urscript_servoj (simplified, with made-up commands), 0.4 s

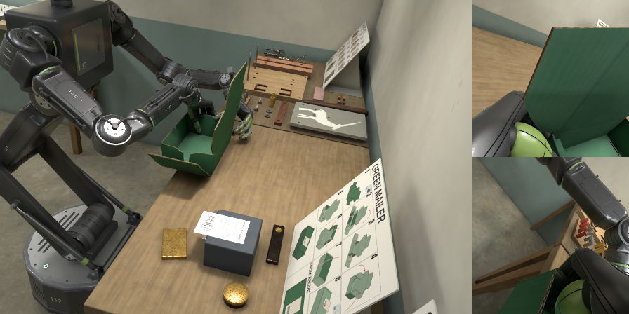R joints 58 13 -69 95 61 -63 -26, 440 106 847, 25 3 -97, -6 100 1, 3, tips 17 27 124, 21 46 124, 4 45 124, -12 54 120, -28 88 110. L joints 35 28 -29 82 83 -53 28, 565 79 876, -17 -87 -47, -99 13 10, 58, tips 41 20 118, 21 -54 126, 5 -51 127, -12 -76 122, -27 -89 109. Torso joints 382. Base. Camera 776 -1059 1507, -14 83 -54, 97 23 10
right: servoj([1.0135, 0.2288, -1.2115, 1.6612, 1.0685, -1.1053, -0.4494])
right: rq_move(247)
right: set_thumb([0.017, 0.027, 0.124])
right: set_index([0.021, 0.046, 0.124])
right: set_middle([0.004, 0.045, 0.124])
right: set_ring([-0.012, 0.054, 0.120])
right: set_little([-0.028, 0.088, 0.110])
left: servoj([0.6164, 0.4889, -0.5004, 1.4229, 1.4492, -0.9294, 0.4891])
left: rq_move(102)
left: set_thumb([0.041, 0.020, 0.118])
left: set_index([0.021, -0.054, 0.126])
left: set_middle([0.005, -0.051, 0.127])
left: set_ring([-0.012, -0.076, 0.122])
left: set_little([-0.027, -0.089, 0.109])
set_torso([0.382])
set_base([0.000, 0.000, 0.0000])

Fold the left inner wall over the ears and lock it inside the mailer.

right: servoj([1.0152, 0.2277, -1.2114, 1.6594, 1.0687, -1.1067, -0.4498])
right: rq_move(244)
right: set_thumb([0.016, 0.025, 0.124])
right: set_index([0.021, 0.048, 0.125])
right: set_middle([0.004, 0.047, 0.124])
right: set_ring([-0.012, 0.056, 0.120])
right: set_little([-0.028, 0.090, 0.109])
left: servoj([0.5753, 0.4795, -0.4983, 1.4266, 1.4418, -0.8881, 0.4304])
left: rq_move(140)
left: set_thumb([0.015, 0.015, 0.122])
left: set_little([-0.027, -0.089, 0.110])
